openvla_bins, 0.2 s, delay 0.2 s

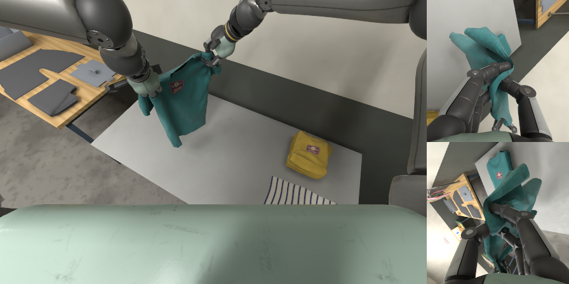R -22 -325 604, -52 7 85, 53 81 25, 0, tips 0 3 140, 23 -6 142, 0 16 150, -23 -8 140. L -211 -189 524, -17 -9 98, -36 -92 -15, 0, tips 0 2 143, 23 12 141, 0 -13 150, -23 9 142. Base. Head 0 60. Camera 1646, 0 -49 -87

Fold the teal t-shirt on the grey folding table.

112 122 135 129 118 115 0 128 128 128 128 128 128 128 128 128 128 128 128 121 130 130 128 127 127 1 128 128 128 128 128 128 128 128 128 128 128 128 128 128 128 128 128
